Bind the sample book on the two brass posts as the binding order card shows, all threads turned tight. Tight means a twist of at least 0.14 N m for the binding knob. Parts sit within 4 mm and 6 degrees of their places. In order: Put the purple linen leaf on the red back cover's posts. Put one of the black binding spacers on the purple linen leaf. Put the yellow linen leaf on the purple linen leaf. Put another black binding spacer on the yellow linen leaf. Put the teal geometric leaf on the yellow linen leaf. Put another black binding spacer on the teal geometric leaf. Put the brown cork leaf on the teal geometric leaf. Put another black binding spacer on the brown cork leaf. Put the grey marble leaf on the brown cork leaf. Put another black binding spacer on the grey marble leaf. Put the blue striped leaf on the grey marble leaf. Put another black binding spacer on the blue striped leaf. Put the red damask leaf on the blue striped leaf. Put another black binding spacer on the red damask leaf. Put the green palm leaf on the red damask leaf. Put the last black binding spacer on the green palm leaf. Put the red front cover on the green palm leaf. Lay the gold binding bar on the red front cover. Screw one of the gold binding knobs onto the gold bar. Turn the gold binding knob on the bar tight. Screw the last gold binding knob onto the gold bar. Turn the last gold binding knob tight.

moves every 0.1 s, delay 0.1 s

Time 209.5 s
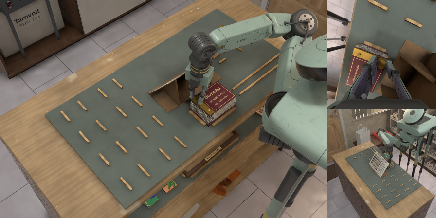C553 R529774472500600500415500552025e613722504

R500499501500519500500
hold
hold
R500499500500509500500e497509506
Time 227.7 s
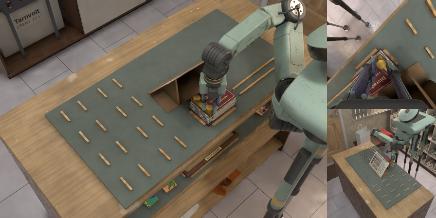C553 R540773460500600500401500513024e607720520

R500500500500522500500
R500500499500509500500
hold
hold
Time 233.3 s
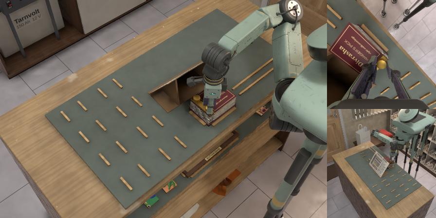C553 R540774460501600500483500401024e605722521

R500500500500556500500e501500500
R500500500500556500500e498504502
R500500500500556500500e498504502
R500500500500557500500e501500500
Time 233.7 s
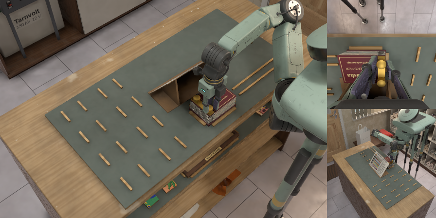C553 R540774460501600500419500442024e605722521

R500500500500556500500e503496498
R500500500500556500500e509486493
R500500500500547500500
R500500500501537500500
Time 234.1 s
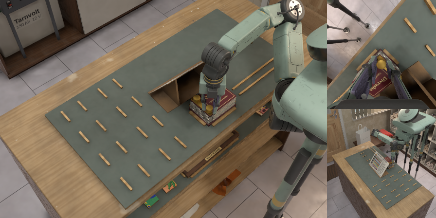C553 R540774460500600499402501518024e606720520

R500500500501521500500
R500500500500508500500
hold
hold
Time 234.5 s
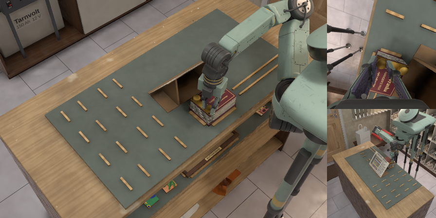C553 R540774460500600500414500550024e610713516

R500500500500487500510
R501500500500472500509e490520512
R500500500500458500500
R500500500500450500500e480535517
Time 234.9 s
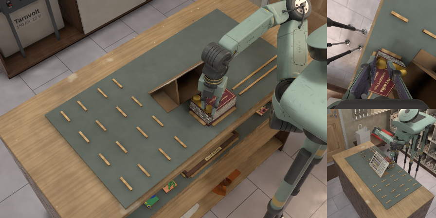C553 R540774460500600500406501534032e608717519

R500500500500446500500
R500501500500445500500
R500501500500443500500e487519506
R500500500500444500500e497504501
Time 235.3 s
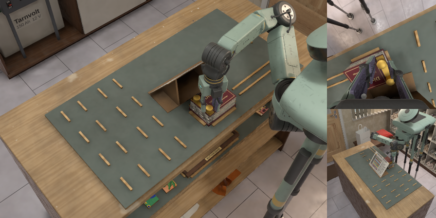C553 R540774460500600500407500462033e600731525

R500499500500445500500e502496499
R500500500500443500500e499500500
R500500500500445500500e498502501
R500500500500444500500e500500500
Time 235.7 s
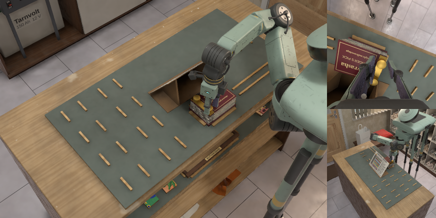C553 R540774460501600500462500408033e599732525

R500500500500444500500e501498499
R500500500500444500500e499501500
R500500500500444500500e501498500
R500500500500443500500e501497499
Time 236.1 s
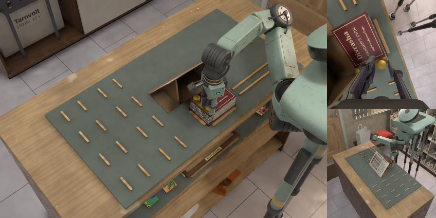C553 R540774460501600500547500412033e599732525

R500500500500443500500e503496499
R500500500499445500500e503498499
R500500500499444500500e500501500
R500500500500445500500e498503501
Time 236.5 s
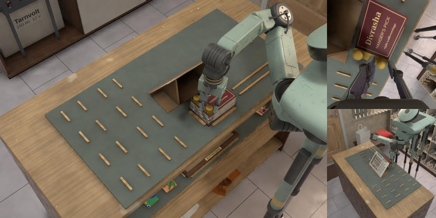C553 R540774460500600500593500463033e600731525

R500500500500444500500e500500500
R500500500500444500500e501498499
R500500500500445500500e499501500
R500500500500443500500e498503501
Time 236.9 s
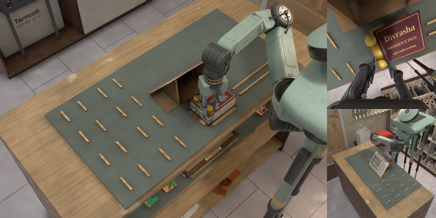C553 R540774460500600500587500549033e599732525

R500500500500444500500e500500500
R500500500500445500500e502498500
R500500500500445500500e499501500
R500500500500445500500e498503501
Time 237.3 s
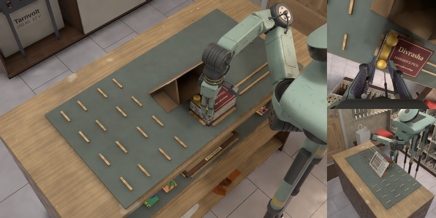C553 R540774460500600500537500593033e599732525

R500500500500453500500e494509502
R500500500500464500479
R500500500500491500500
R500500500500519500500
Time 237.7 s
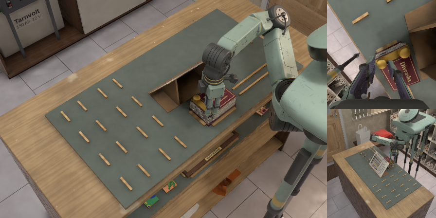C553 R540774460500600500471500596032e597735526

R500500500500540500500e517472492
R500500500500550500500
R500500500500556500500
R500500500500557500500e512478490
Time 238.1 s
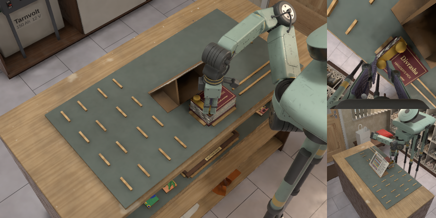C553 R540774460500600500515500599024e602727523

R500500500501557500500e503493497
R500500500500557500500e496504501
R500500500500556500500e496505502
R500500500500557500500e499500500
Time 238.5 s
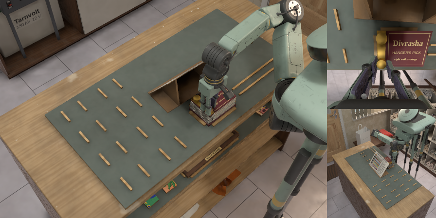C553 R540774460500600500581500558024e605722521

R500500500500556500500e501496498
R500500500500556500500e501498499
R500500500500556500500e500499499
R500500500500556500500e497503501
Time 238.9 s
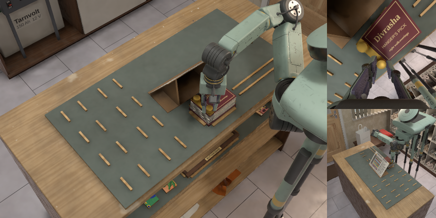C553 R540774460500600500598500482024e605722521

R500501500500557500500e498501500
R500501500500557500500e499499499
R500501500500556500500e500499499
R500501500500557500500e499500499
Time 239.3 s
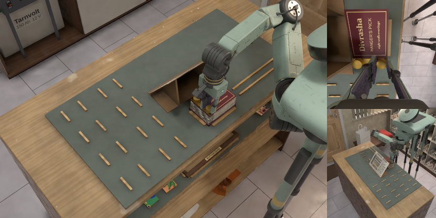C553 R540774460500600500557500418024e605722521

R500501500500556500500e501498499
R500501500500557500500e499501500
R500501500500557500500e499502501
R500501500500556500500e498503501
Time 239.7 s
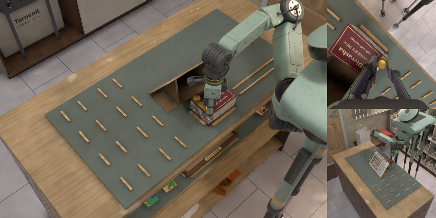C553 R540774460500600500480500402024e605722521

R500501500500556500500e500501500
R500501500500557500500e501498499
R500501500500557500500e502497498
R500501500500556500500e501499500
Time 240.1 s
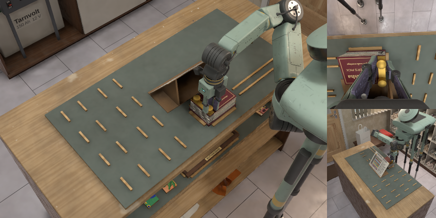C553 R540774460500600500416500446024e605722521

R500501500500555500500e506491496
R500501500500555500500e506491496
R500501500500547500500e507490495
R500501500500537500500
